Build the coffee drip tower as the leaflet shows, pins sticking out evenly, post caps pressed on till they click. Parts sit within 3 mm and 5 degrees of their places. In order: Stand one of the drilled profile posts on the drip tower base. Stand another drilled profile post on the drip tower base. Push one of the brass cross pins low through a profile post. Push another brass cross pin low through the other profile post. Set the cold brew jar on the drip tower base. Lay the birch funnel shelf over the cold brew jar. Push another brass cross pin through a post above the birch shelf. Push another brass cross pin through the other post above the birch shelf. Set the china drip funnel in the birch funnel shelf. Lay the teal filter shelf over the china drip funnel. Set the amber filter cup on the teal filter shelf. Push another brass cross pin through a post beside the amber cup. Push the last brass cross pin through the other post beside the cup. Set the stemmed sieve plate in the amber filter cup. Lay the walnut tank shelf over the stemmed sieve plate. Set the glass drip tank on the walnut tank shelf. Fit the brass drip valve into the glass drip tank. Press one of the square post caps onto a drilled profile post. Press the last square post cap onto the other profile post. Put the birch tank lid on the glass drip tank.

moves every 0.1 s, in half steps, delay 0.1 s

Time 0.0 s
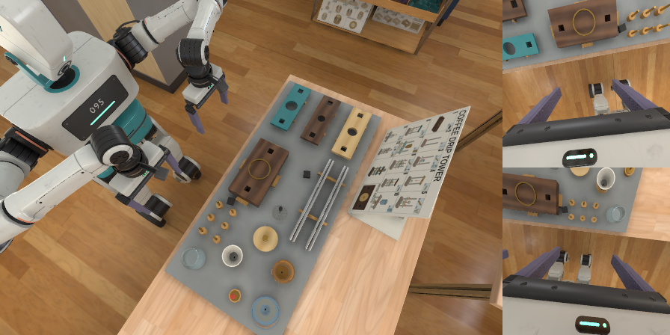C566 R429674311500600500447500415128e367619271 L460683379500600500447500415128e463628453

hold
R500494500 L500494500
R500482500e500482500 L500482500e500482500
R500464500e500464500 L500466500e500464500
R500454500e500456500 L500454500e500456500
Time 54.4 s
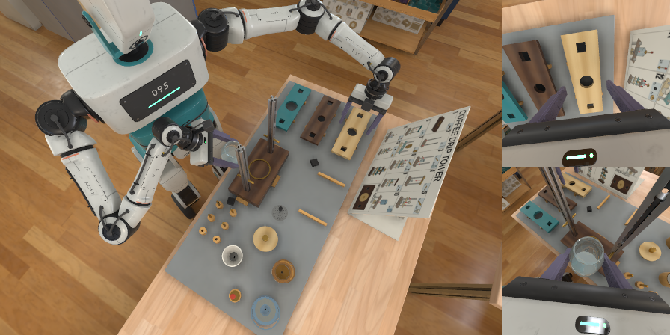C566 R483697353558581511499514401073e408679293 L593725392492599486587500451099e539643446

R578562505483530482500
R566556482484528484500
R548546469486520488500
R530532469491512491500
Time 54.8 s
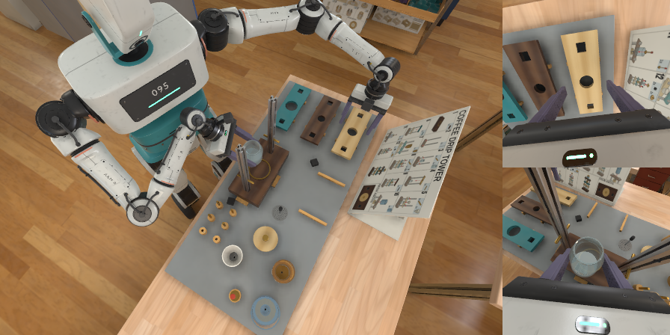C566 R498709353567574488480503402073e414684302 L593725392492599486587500451099e539643446

R515522478495508495500e496502499
R506514487
R503508493
R500504498500502500500
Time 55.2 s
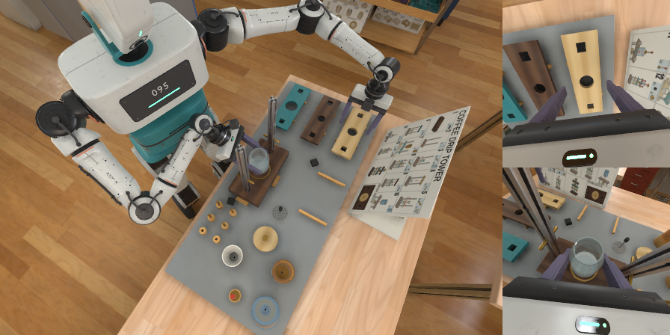C566 R501713349568571483475500403073e413684301 L593725392492599486587500451099e539643446

hold
hold
hold
R500518498498500500500 L502518500
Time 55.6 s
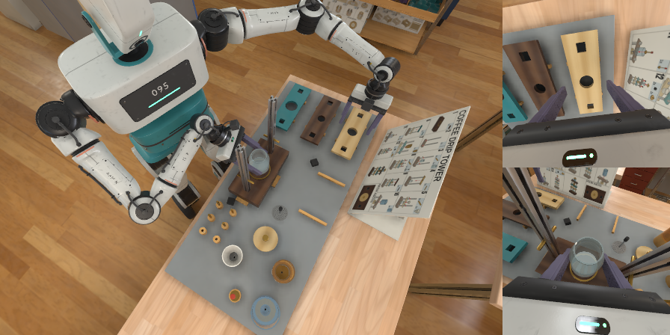C566 R501714349568571482474500403073e413684302 L593725392492599486587500451099e539643446

R500534498498502502500 L502534500500502500500
R500534498 L502536498
R498526500 L500530500
R498518500 L500522500
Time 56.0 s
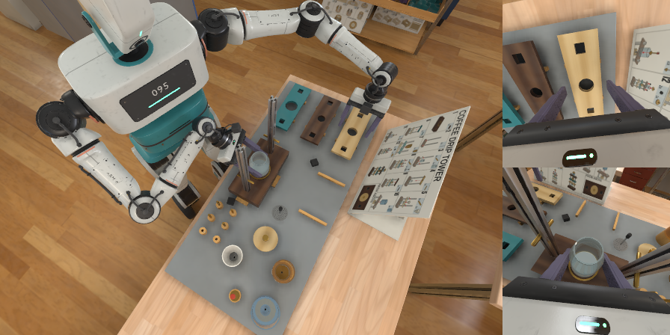C566 R501720349567571481473499404073e411687303 L593731392492599487586500450099e540646444

R500510500 L500514500
hold
L500502500
hold
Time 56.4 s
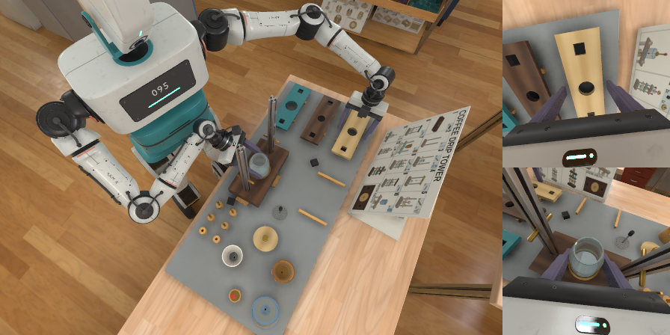C566 R501722349568571481473500404073e411687303 L593734392492599486586500450099e540647443

hold
hold
Le502492498
Le502482498
Le507478493
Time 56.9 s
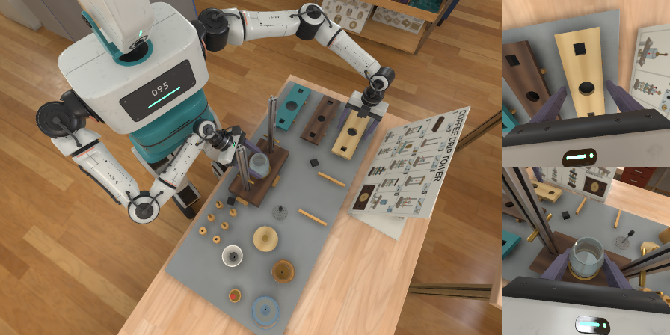C566 R501722349568571481473500404073e411687303 L593734392492599486586500450099e540645443

hold
Le503488495
Le503478493
hold
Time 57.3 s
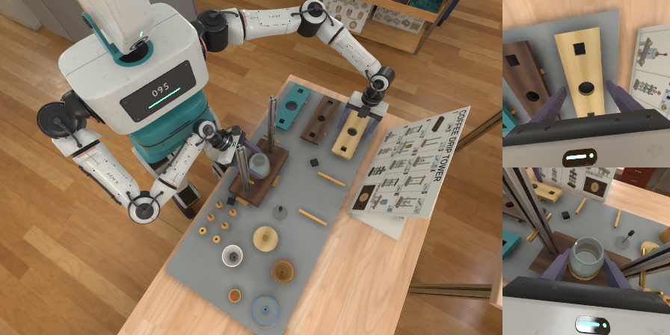C566 R501722349568571481473500404073e411687303 L593734392492599486586500450099e541641442

hold
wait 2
R500502500500500500517 L500500500500500500460
L500500500500500500460
L500500500500500500460
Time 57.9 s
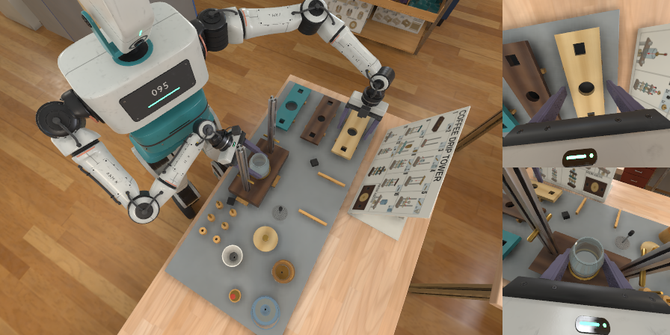C566 R501722349568571481473500404073e411687303 L593734392492599486586500450099e541640441

hold
L500500500500500500460
L500500500500500500490
R496494501 L498492498500500500490
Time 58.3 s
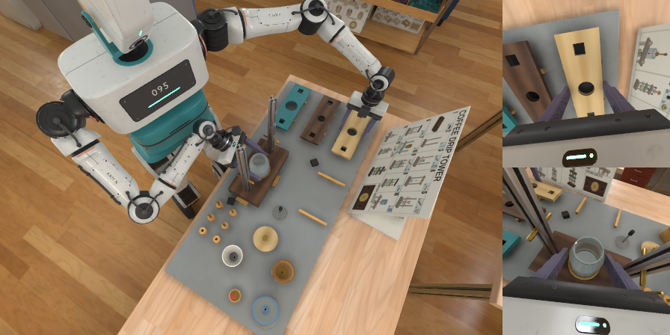C566 R501722349568571481473500404090e411687303 L593734392492599486586500450079e541640441

R482480505 L493472495500500500490
R469472509500498500500 L484448490
R461480512502494502500e490496485 L467428483500500502500
R453494511509488505500e474496474 L453416472
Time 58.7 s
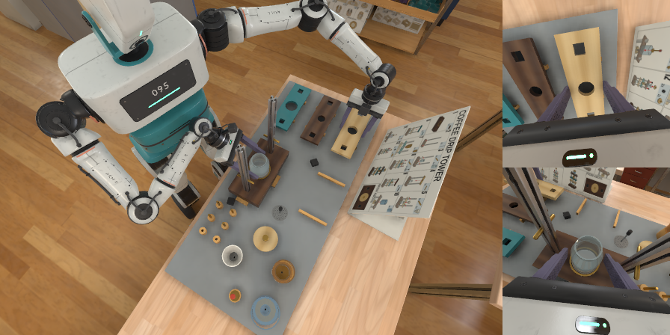C566 R496718350568571482475500403090e409687301 L590726390492599486587500450079e540637446

R432506508515478508500e436494449 L444412466501500504500
R417508496522468509500e398482426 L440414464
R413498472521464507500e371458410 L438414463
R422484451518464501500e357432410 L438416463499500504500
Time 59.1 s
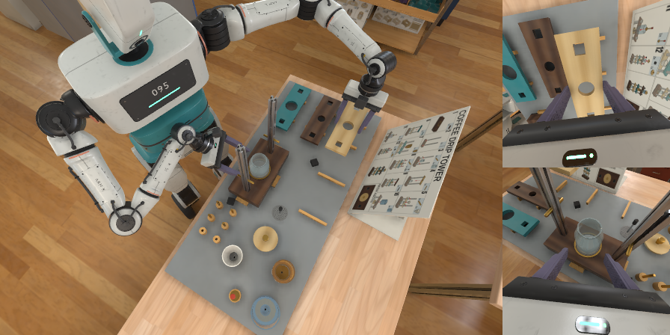C566 R481719351565576504493511401090e389682287 L578707383491599487587501450079e538632451

R437472432514470496500e358414426 L438416463
R456464418509476491500 L438418463
R470462409504482485500 L438418463500500502500
R483466401501486482500 L438418463e504472483
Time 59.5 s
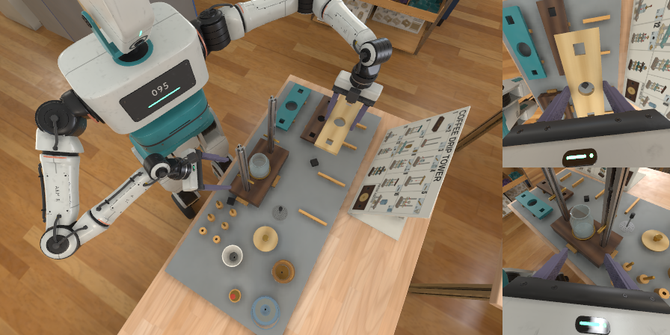C566 R468712335566571524515519403090e359663275 L564689375490598486587502450079e538628451

R493474398497488476500 L438418463
R501482399494492473500 L438422465500500502500
R507496408492496471500 L443430468
R510508420492498471500 L447436469
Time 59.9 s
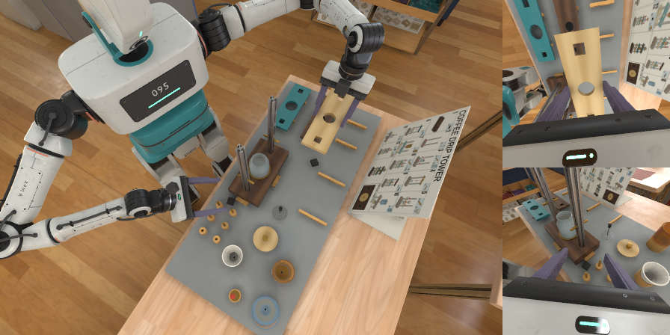C566 R467707313576559528525513404090e343653276 L551671367489598486587502451079e539622446

R510522434490500475500 L445434470498500502500
R509536448491502479500 L436430467
R506538469494500485500 L428428464
R503530481497500490500 L424430465e498454458
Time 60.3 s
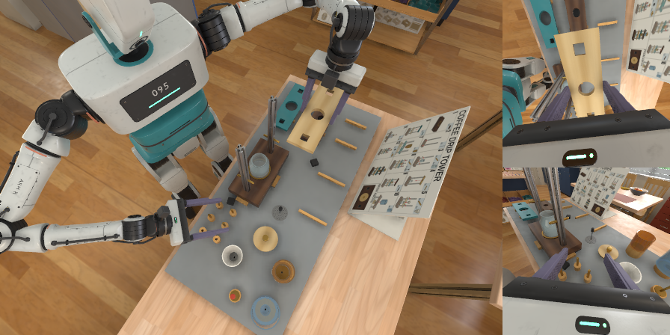C566 R469713300585547524526502404090e341656279 L537656360489598486587503451079e539615439

R501520492497500494500 L420436467e494452458
R499510496 L415444470500500500500e492454457
R500504498 L407458473502502498500e490458457
L401474476499502496500e488462459
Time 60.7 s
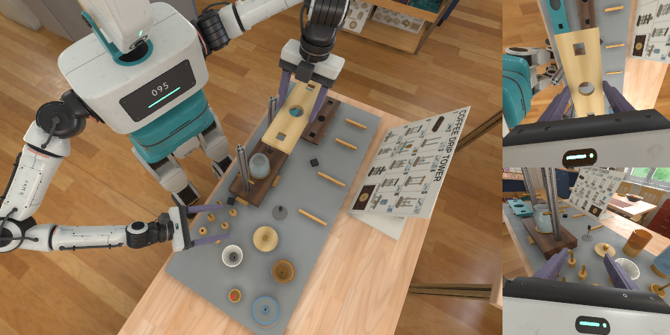C566 R469716298587544524527500404090e340660280 L519643353489598486587502451079e537605429

L408492481500500498500e489470467
L426508489500500498500
L448518493
L471520498
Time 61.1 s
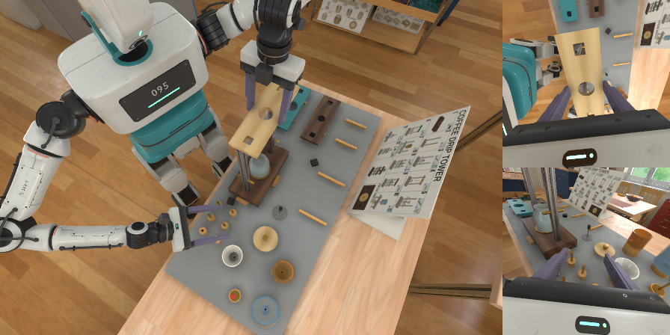C566 R469716298587544524526500404090e340660280 L500642350493599487587500450079e535600423

L488516500
L498510500
L500504498
hold
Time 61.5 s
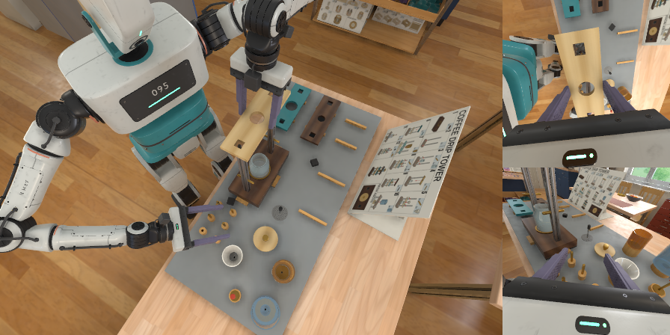C566 R469716298587544524526500404090e340660280 L498645350492599486587500450079e536601423

L500500500
hold
hold
R500502500500502500460 L500500500
R500502500500502500460 L500506500
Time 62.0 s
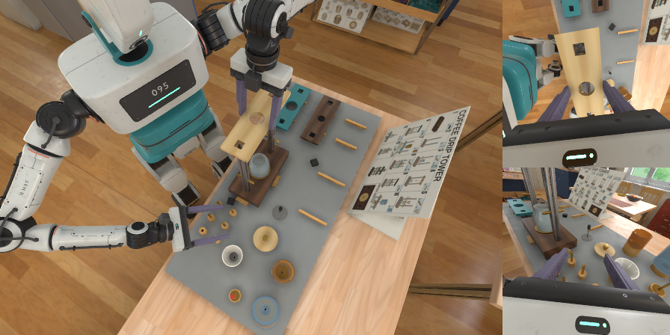C566 R469717298587544523526500403090e340660280 L498646350492599486587500450079e536601423

R500500500500500500460 L502514500500502500500
L502520500
L500522500
R500500502500500500460 L500522500
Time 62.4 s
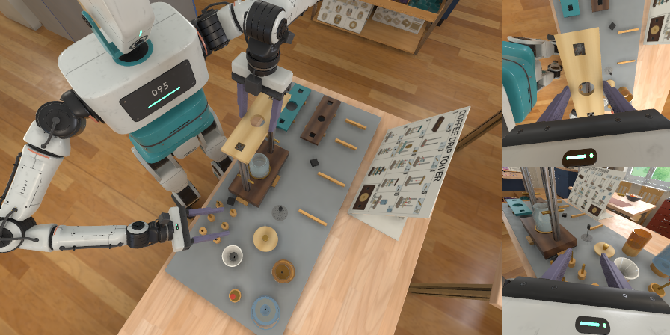C566 R469717298587544523526500403050e340660280 L498650350492599486586500449079e537603423

R500500502500500500476 L500518500
L500512500
hold
hold
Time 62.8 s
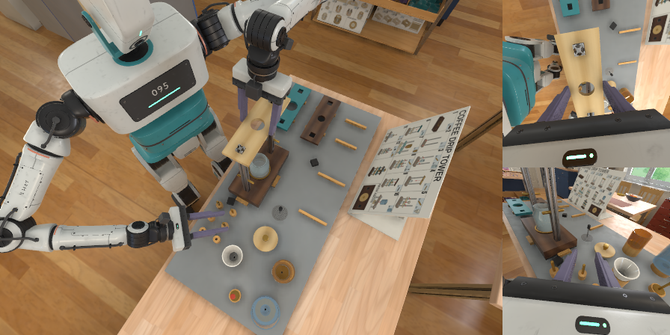C566 R469717298587544523526500403026e340660280 L498653350492599486586500449079e537604423

hold
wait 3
R498502500 L500502500
R498516500 L500524500
R496530501 L500552500
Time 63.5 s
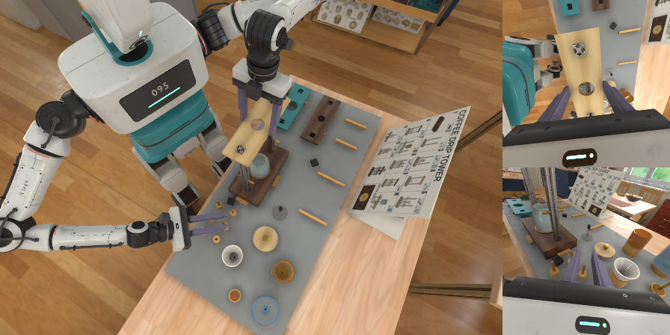C566 R469717298587544523526500403026e340661280 L498653350492599486586500449079e538605423

R498534502 L500570500e509524505
R498530502 L500580500e509524505
R500522500500502500500 L498582502
R500514500 L498582502
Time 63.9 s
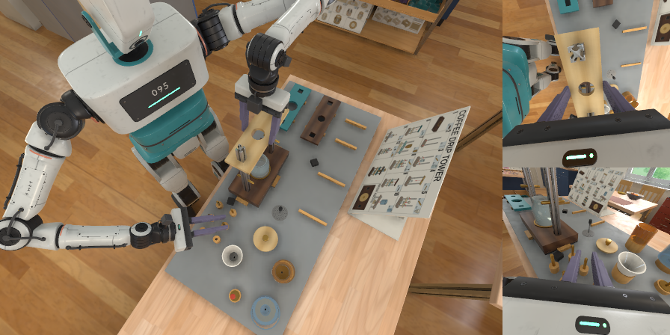C566 R468724298587544523526500403026e340666283 L498670350492599487586500449079e540611424

L500582500
L500582500
L500580500
L500576500e505524495
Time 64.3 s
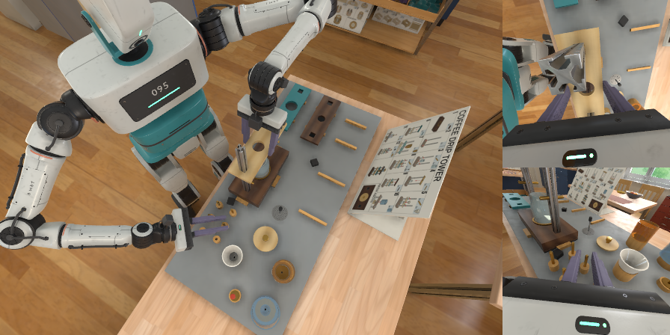C566 R468725298587544523525500403026e340666283 L498688350492599487586500450079e542619423

L500558502
L500538500498498498500
R500500500 L500524500
L500514500500500500500
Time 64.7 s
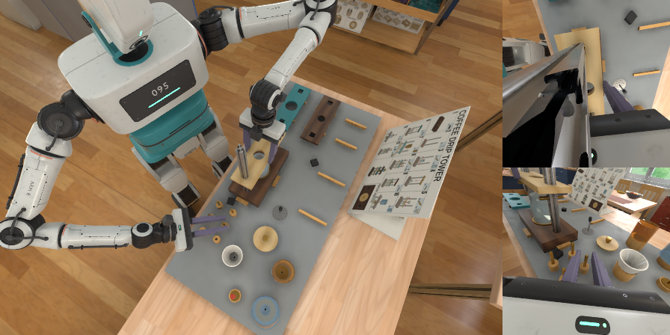C566 R468725298587544523525500403026e340666283 L498700350493599486587499450079e543622422

L500506500
hold
hold
hold
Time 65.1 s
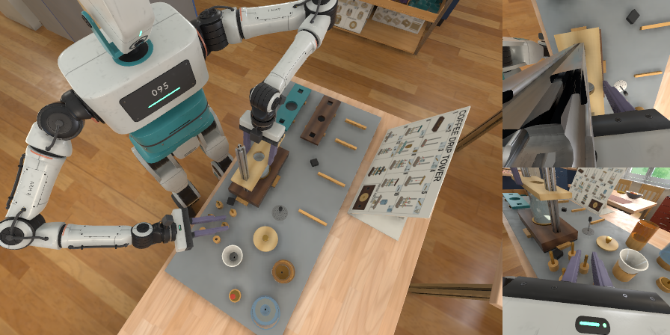C566 R468725298587544523525500403026e340666283 L498701350492599486587500450079e543623422

R500500500500500500474 L500500500500500500519
hold
hold
hold
hold
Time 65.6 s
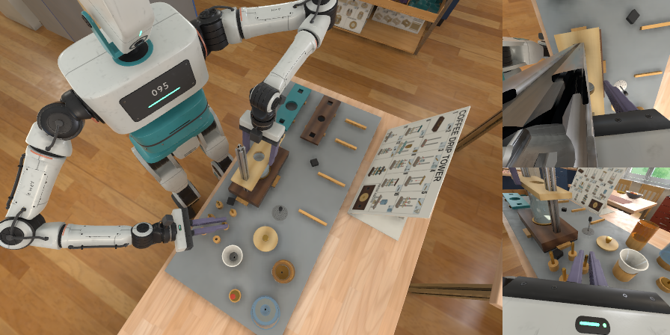C566 R468725298587544523525500403007e340666283 L498701350492599486587500450098e543623422

hold
R500496500 L500496500
R500480500 L500478500
R500460502 L500454500
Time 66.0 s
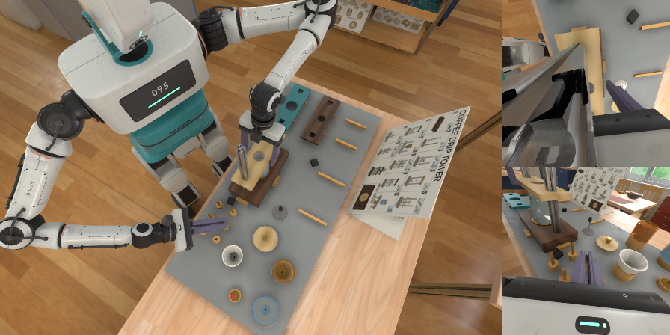C566 R468723298587544523525500403007e340665282 L498699350492599486587500450098e542622422

R499444508495496497500 L500432502
R497434519489492494500 L500416502500500502500
R495420537480486487500 L500404502
R494410553471480480500 L503398504501498504500e488458512
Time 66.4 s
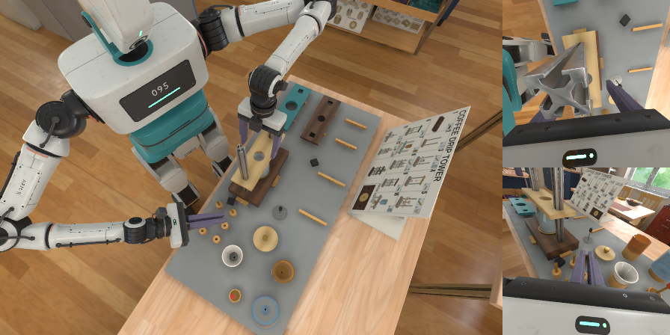C566 R468709303588541524530490405007e338656280 L498681350492599485587500450098e541616425

R494418566464476477500 L503396504501498504500
R496428571462474475500 L503396506501498504500
R503440574461474471500 L503406510501496506500
R505450576461474471500 L509422517499496510500
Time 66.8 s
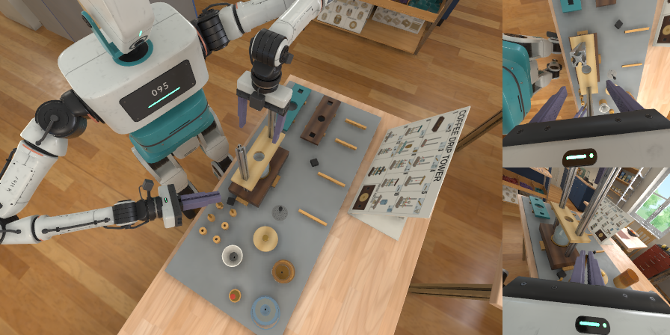C566 R467693317590533530542457420007e335654281 L499659352488598485588503452098e539608428

R508458580461476469500 L521460535498494514500
R512466581461476469500 L532502554498492516500
R518472582463478469500 L538538565498492514500
R522478584463478467500 L538560567499494510500
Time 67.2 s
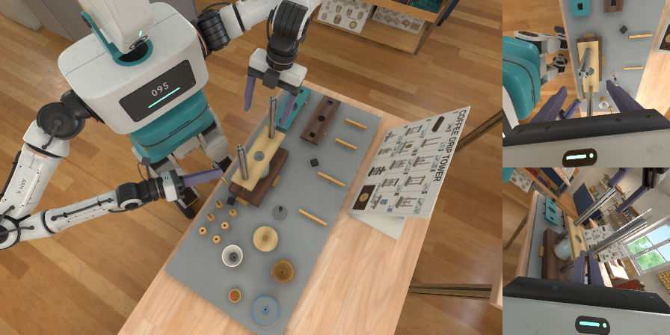C566 R470685335590522538541427445007e339664283 L505657362478596482589512456098e539616443

R529486589463480465500 L536570567
R536492594463480467500 L536570567500500502500
R543498597467482466500 L537570569
R547502600469482466500 L535570572
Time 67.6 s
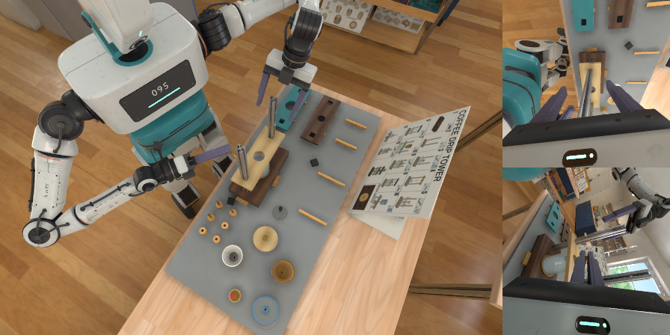C566 R478683355588511547525407474007e353682287 L513673377475595481589515457098e533629462

R551504598471484468500 L533570572501500496500
R552506591474486472500 L533570570501502494500
R548508576481490479500 L533570570501502494500e442538559
R543508558487494484500 L531572572503502493500
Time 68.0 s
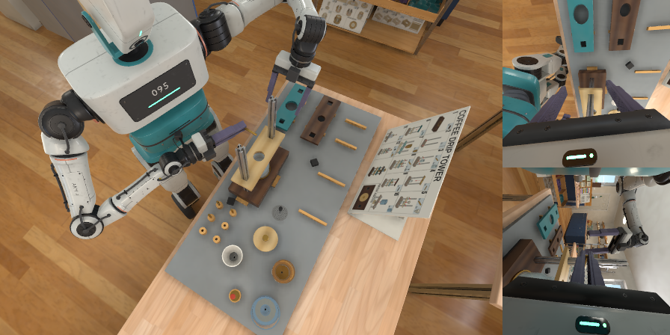C566 R489684375584502554505400495007e372693295 L521688393478596482589512457098e521638477

R532506538492496489500 L529572573503504493500
R519504519495496495500 L527574571503504492500
R511502506 L526574569501504490500
R508500501 L526574569502504490500e440516535
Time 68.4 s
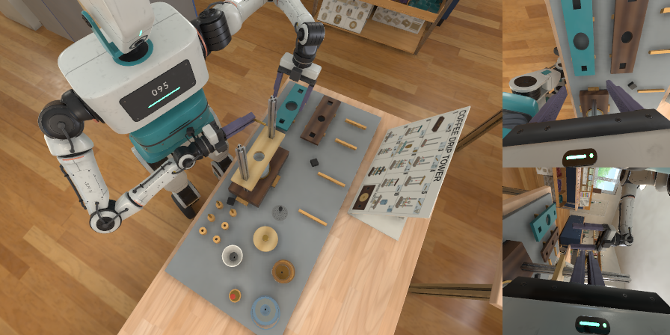C566 R494685381582500557500400499007e379695298 L527705409483597483588507454098e507643488

L524576567502504490500e445518526
L521576562503504492500
L515564550501504492500
R500502500 L509552537501502494500
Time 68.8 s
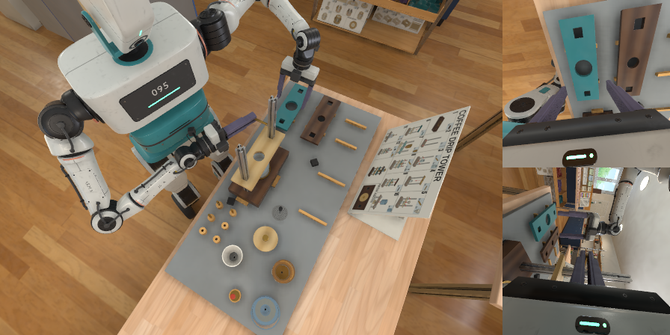C566 R495685381582500557500400499007e380695298 L532721422489598484587502451098e497645493

L507534523501502496500
R500500500500500498500 L504520514501502496500
L501512508
L501508506
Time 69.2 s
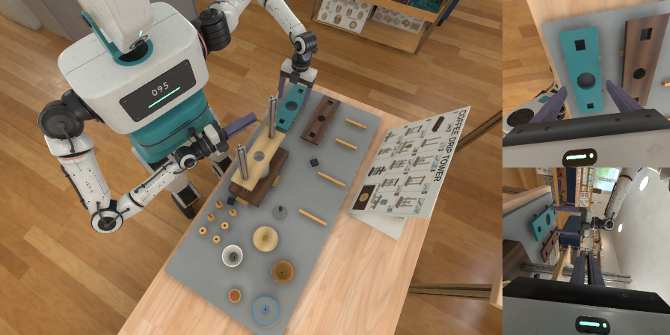C566 R495685381582499557499400500007e380695298 L533727426491598485586500450098e494644494

hold
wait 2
R502500498
R507500495498502502500
R509500495
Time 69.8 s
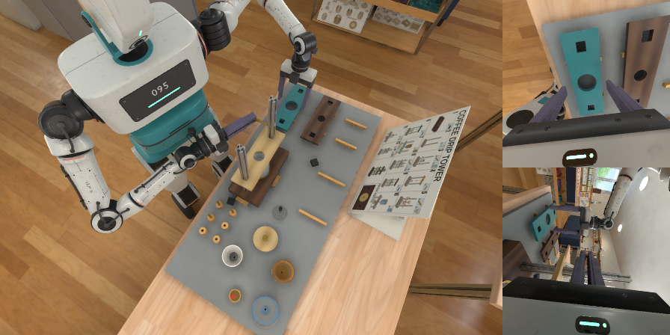C566 R495685380583500556500400500007e380695298 L533727426491599485587500450098e494644494

R509498495
R511500492
R509500495
R509500495
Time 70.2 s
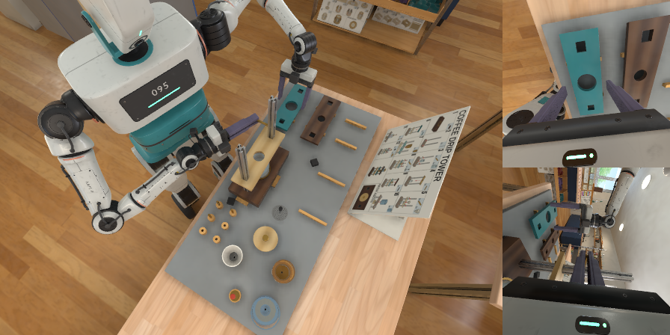C566 R498685379583500556500400500007e382694297 L533727426491599485587500450098e494644494

R509500495
R509500495
R510500497
R510500497
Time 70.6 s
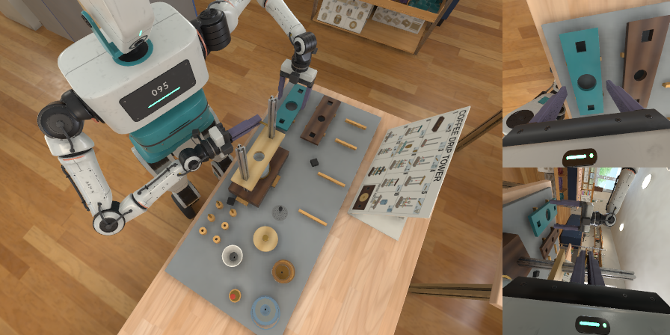C566 R500685378583500556500400500007e384693296 L533727426491599485587500450098e494644494

R509500495
R509500495
R509500495
R509500495
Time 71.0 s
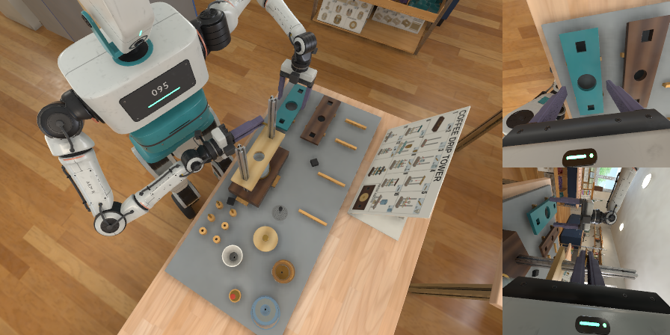C566 R502685377583500556500400500007e385692295 L533727426491599485587500450098e494644494

R509500495
R509500495
R509500495
R507500495
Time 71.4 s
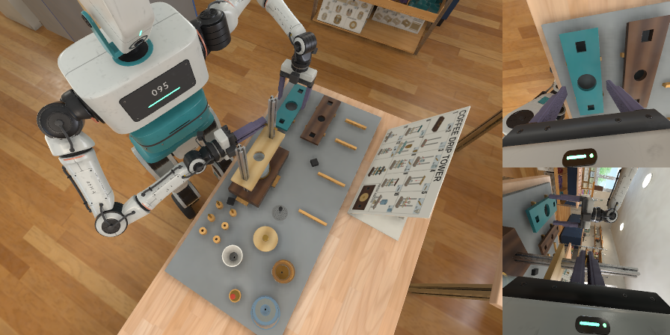C566 R504685375583500556500400500007e387691294 L533727426491599485587500450098e494644494

R507500495
R509500495
R510500497
R510500497
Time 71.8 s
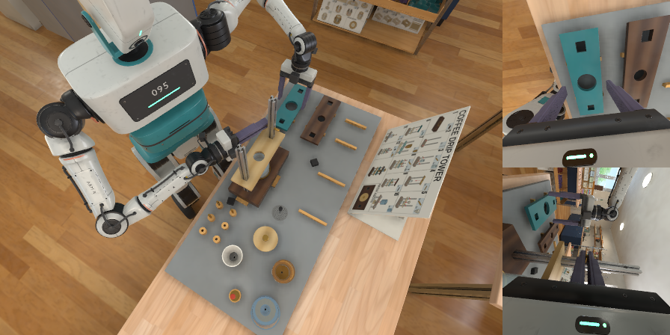C566 R506685374583500556500400500007e388690294 L533727426491599485587500450098e494644494

R508500497
R504500497
R502500498
hold
hold
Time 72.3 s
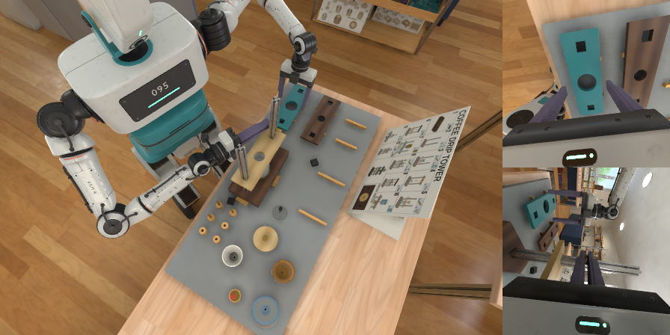C566 R507685374583500556500400500007e389689293 L533727426491599485587500450098e494644494

R502500498500502500519
hold
hold
hold
